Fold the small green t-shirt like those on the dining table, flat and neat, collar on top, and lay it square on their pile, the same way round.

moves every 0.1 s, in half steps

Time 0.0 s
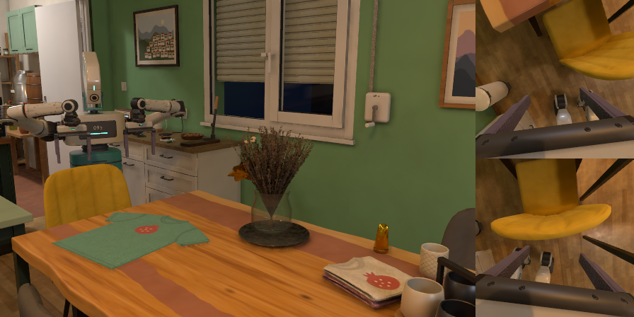C512 R303611764500600500412500452128e229554764 L376611801500600500412500452128e418555863

hold
R500494500 L500496500
R500482500e500482500 L500482500e500482500
R500466500e500464500 L500466500e500464500
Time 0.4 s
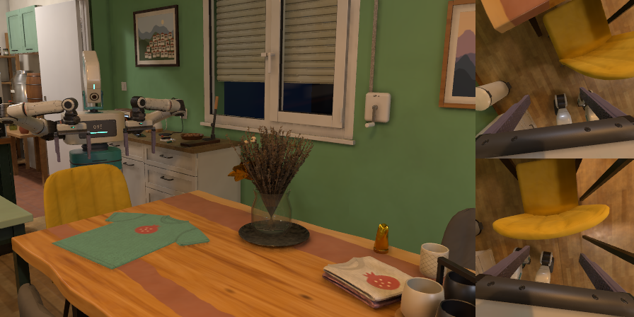C512 R303609764500600500412500452128e229552764 L376609801500600500412500452128e418553863

R500454500e500456500 L500454500e500456500
R500448500e501456502 L500448500e498456501
R500456500e501460502 L500454500e498460501
R500466500e500466500 L500466500e500464500
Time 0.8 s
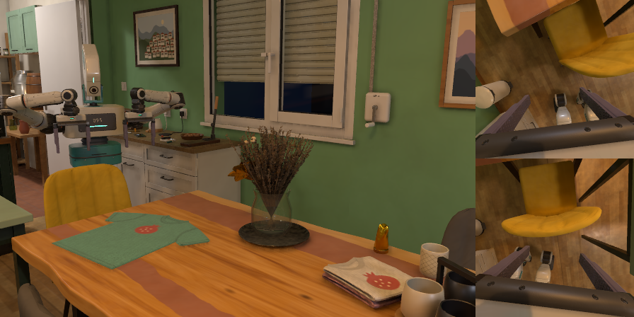C512 R303597764500600500412500452128e229543764 L376597801500600500412500452128e417544863

R500466500e499466498 L500468500e502464499
R500464500e499462498 L500466500e502462499
R500472500e497462499 L500472500e502464499
L500486500
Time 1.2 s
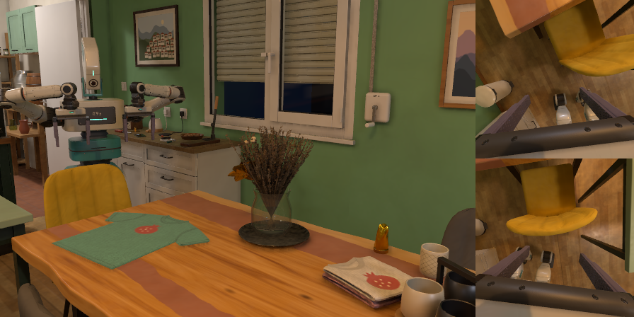C512 R303591764500600500412500452128e229534764 L376591801500600500412500452128e418535863

hold
R500500500
L500498500
hold
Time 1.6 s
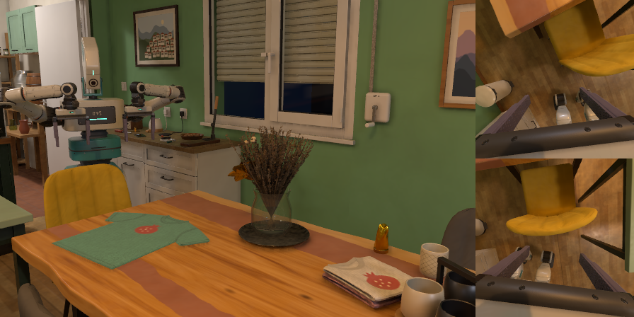C512 R303591764500600500412500452128e229534764 L376591801500600500412500452128e418535863

hold
B500500505
B500500514
B500500524
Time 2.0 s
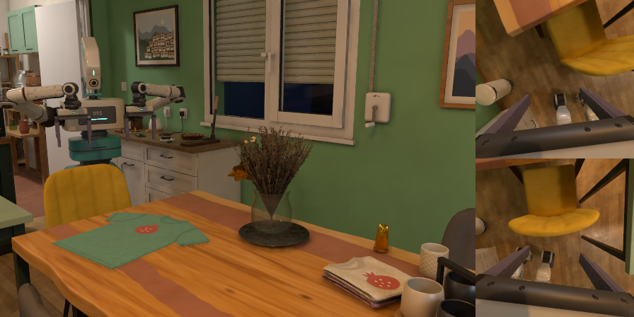C512 R306591765500600500414500449128e231534763 L378591804500600500414500449128e418535865

B500500534
R502500499 B500500544
L501500502 B500500553
R503500501 B500500560
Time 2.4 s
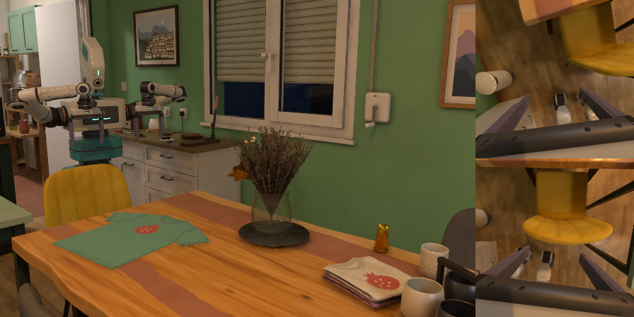C512 R322591768500600500422500437128e246534756 L387591817500600500422500437128e418535882

B500500566
L501500502 B500500571
B500500574
B500500576
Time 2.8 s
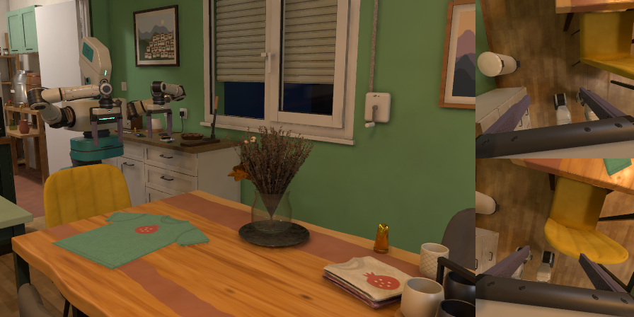C512 R345591777500600500438500422128e273534749 L397591840500600500438500421128e413535909

B500500577
B500500576
B500500574
B500500570
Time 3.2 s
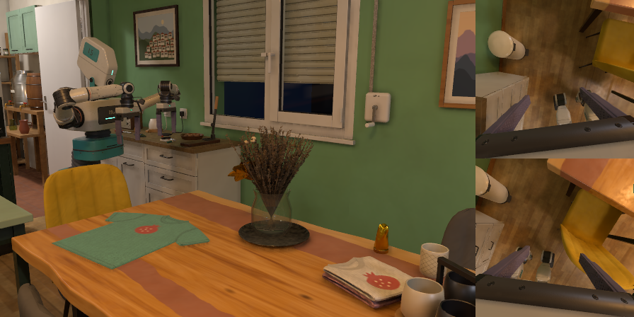C512 R367591792500600500458500409128e303534748 L402591865500600500458500409128e402535937

B500500565
B500500558
B500500550
B500500542
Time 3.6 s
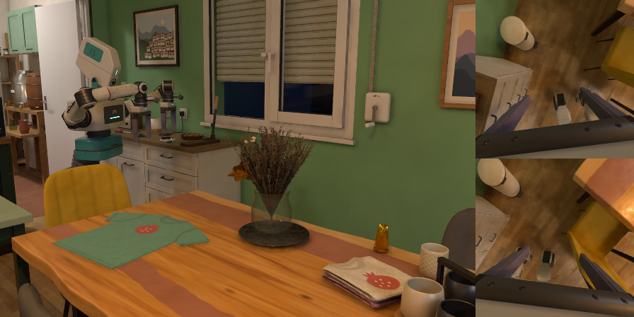C512 R379591806500600500474500403128e326534752 L402591884500600500474500403128e388535956

B500500533
R499500498 L501500497 B500500523
B500500512
R499500498
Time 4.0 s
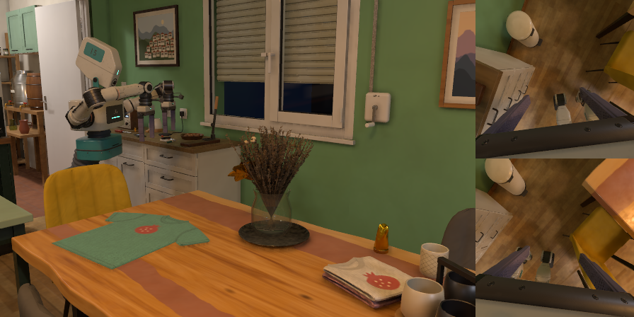C512 R383591811500600500480500402128e336534754 L402591891500600500480500402128e382535962

hold
hold
hold
hold
B503500500
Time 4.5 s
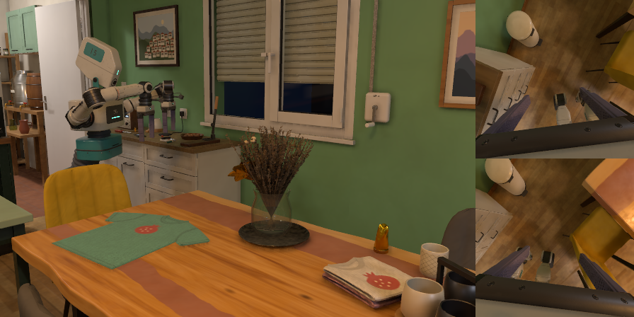C512 R383591811500600500480500402128e335534754 L402591890500600500480500402128e382535962

B509500500
B517500500
B524500500
B531500500
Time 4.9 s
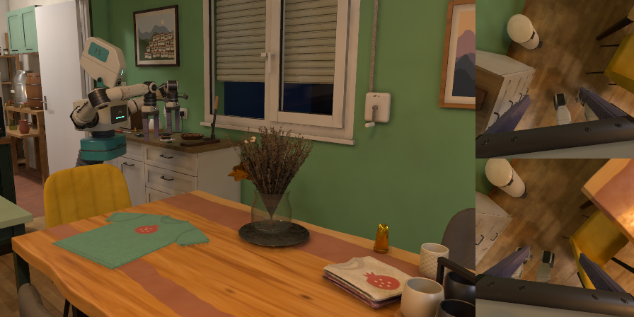C512 R391591809500600500480500402128e342534753 L410591889500600500480500402128e389535961

B537500500
B543500500
B548500500
B553500500
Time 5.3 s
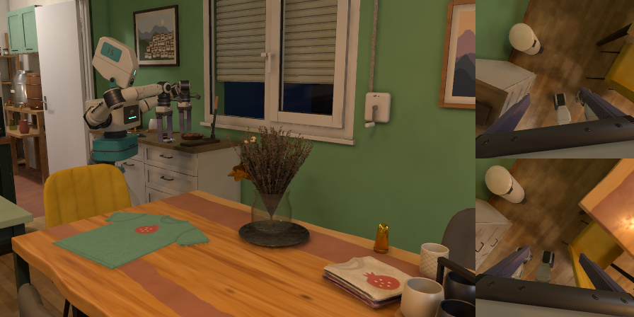C512 R411591805500600500480500402128e360534749 L429591885500600500480500402128e407535957

B557500500
B561500500
B564500501
B567500501
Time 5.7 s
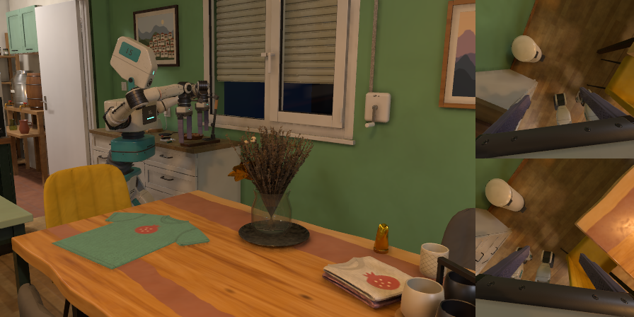C512 R435591801500600500480500402128e387534744 L453591880500600500480500402128e434535952

B569500500
B570500500
B570500500
B569500500
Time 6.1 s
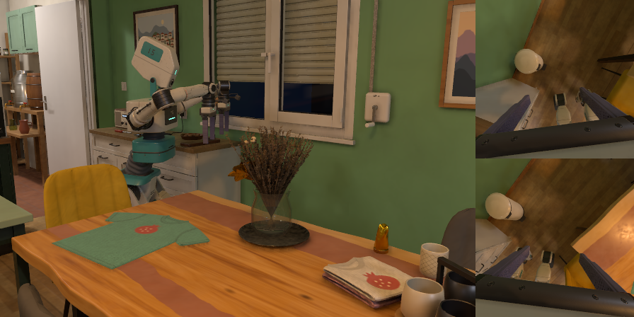C512 R469591794500600500480500402128e418534737 L488591873500600500480500402128e464535945

B568500500
B567500500
B564500500
B561500500
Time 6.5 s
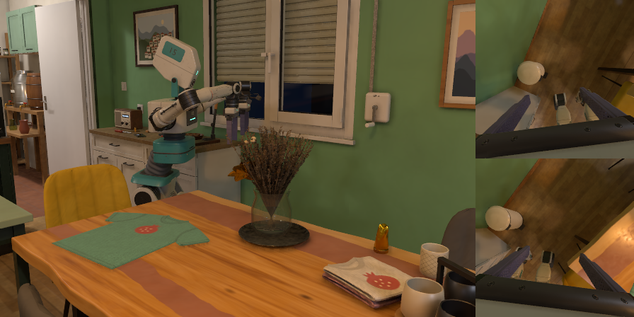C512 R498591788500600500480500402128e447534731 L517591867500600500480500402128e494535939

B557500500
B552500500
B547500500
B542500500
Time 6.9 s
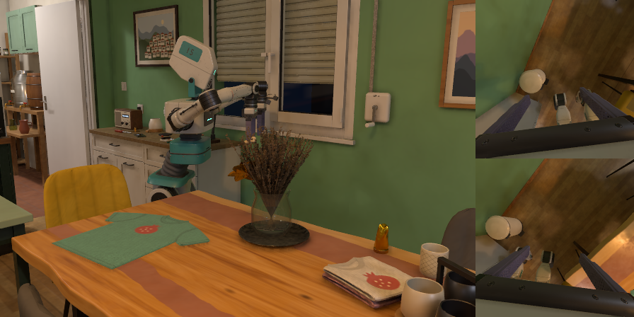C512 R521591783500600500480500402128e470534727 L539591862500600500480500402128e517535935

B536500500
B530500500
B523500500
B516500500
